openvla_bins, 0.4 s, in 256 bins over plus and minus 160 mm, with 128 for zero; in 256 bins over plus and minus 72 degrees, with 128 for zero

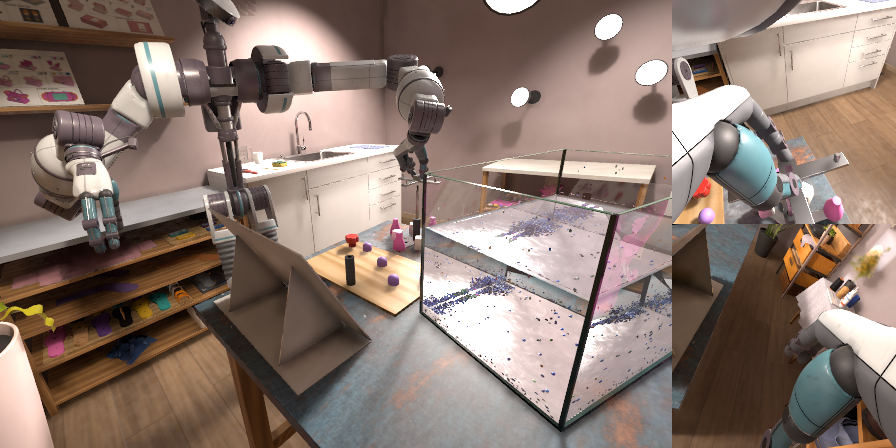R -508 19 692, 7 94 34, 47 27 -84, 119, tips 21 -14 152, 30 130 154, 6 130 155. L 278 -173 1047, 41 72 56, 63 23 -74, 8, tips 25 -37 153, 26 -75 155, 9 -56 79. Camera 470, -7 -94 -34

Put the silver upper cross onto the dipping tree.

128 128 128 128 128 128 255 128 128 128 128 128 128 128 128 128 127 133 127 127 127 130 0 128 128 128 128 128 128 128 128 128
